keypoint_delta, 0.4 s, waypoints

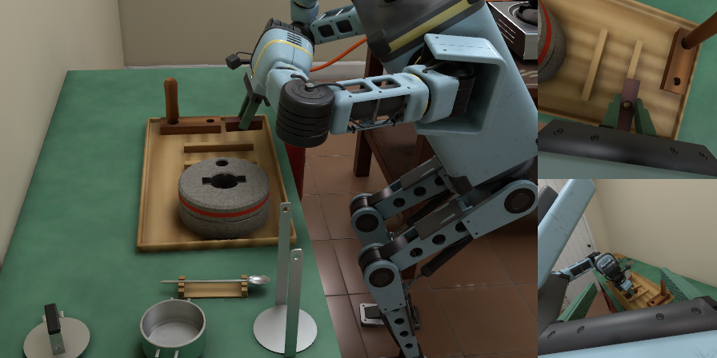R 68 432 1602, -41 7 -91, -91 -5 41, 110. L -38 713 1311, -37 93 -7, -17 0 98, 23. Camera 795, 2 55 83, 100 -3 0

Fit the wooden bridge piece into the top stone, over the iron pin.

R500500499 L481460344505500480496500526
